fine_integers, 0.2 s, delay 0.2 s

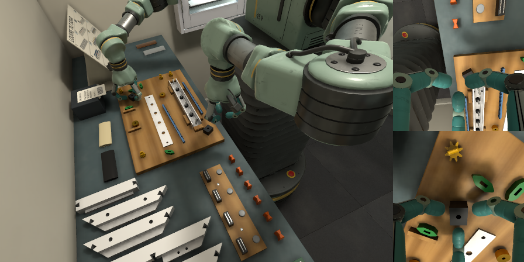R 590 -201 792, 0 0 -100, -100 3 0, 41, tips 0 -29 133, 25 14 133, -25 14 133. L 349 169 905, 0 0 -100, 91 42 0, 21, tips 0 18 132, 16 -9 132, -16 -9 133. Base. Camera 550 561 1368, -18 -62 -77, -92 38 -8
58979,-20110,79172,21850,-22530,43,4107,0,-2864,13279,2457,1449,13295,-2464,1421,13302,34883,16926,90504,-16928,-26459,-37,2103,0,1835,13211,1621,-899,13246,-1622,-922,13274,0,0,0

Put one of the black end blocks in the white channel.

58965,-20092,78775,21861,-22528,45,3393,0,-2264,13279,1957,1149,13295,-1964,1121,13302,34874,16931,90505,-16931,-26463,-26,2104,0,1800,13217,1627,-912,13239,-1612,-916,13280,8,8,2
